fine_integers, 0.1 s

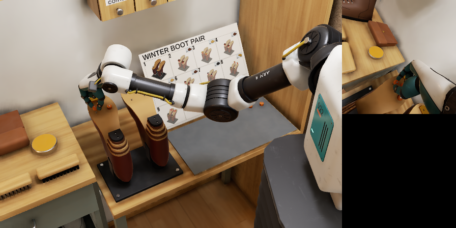R 591 -463 1004, 0 0 -100, 86 -51 0, 4, tips 15 33 124, 16 61 124, 6 44 67, -10 41 59, -22 40 54. Base. Camera 368 581 1912, -1 -73 -68, -100 6 -4
59066,-46257,100430,-27305,-15504,3,432,1503,3302,12356,1559,6085,12431,642,4384,6720,-971,4120,5941,-2172,4048,5356,0,0,0

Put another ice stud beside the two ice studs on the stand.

59001,-46306,99788,-27307,-15505,-27,0,1521,3632,12273,1559,5852,12397,633,4379,6703,-975,4132,5930,-2147,4051,5346,-3,-1,0
